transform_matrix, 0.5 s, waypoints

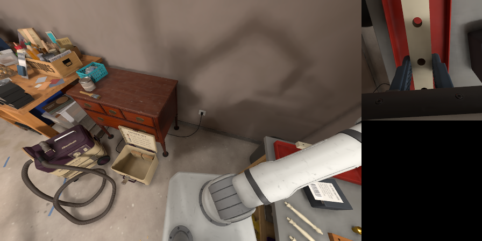R 299 -600 135, 0 0 -100, -97 24 0, 28. Base. Camera -2 156 706, 62 5 -79, 8 -100 0
matrix: -0.237 -0.972 -0.004 0.299 -0.972 0.237 -0.002 -0.600 0.002 0.003 -1.000 0.135; gripper: 0.028
base: 0.000 0.000 0.000

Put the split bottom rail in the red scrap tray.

matrix: -0.265 -0.964 0.003 0.305 -0.964 0.265 0.002 -0.593 -0.002 -0.003 -1.000 0.050; gripper: 0.000
